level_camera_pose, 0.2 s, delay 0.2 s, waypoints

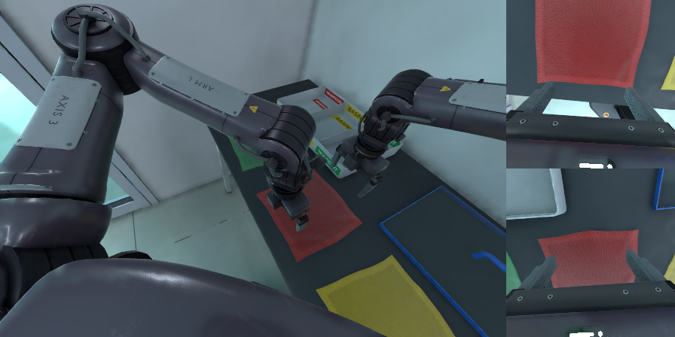R 285 471 326, 0 100 0, 45 0 -89, 110. L 92 470 227, 15 99 8, 45 0 -89, 110. Base. Camera 1407, 0 79 61, 100 0 0
R571618332500600500545500411110 L523617307515599508545500411110 B500500500

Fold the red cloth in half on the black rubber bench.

R571619332500600500545501411070 L523619307515599508545500411070
